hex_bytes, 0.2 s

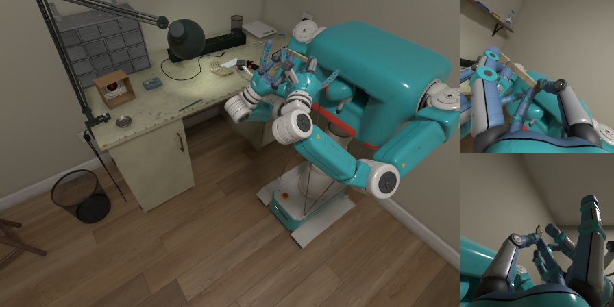R 161 343 625, 63 -77 10, 26 9 -96, 0, tips 0 -6 122, 83 0 118, 0 6 122, -80 0 120. L 212 341 597, 32 -23 92, 15 -95 -29, 4, tips 0 8 123, 75 0 122, 0 -9 122, -76 0 122. Camera 1540, 0 77 64, 100 -1 0

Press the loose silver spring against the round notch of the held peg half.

8047F28067D98077D5FFF8008008007CC800819800800800811800808800800800800800800FFF800800800800800800800800800800800800
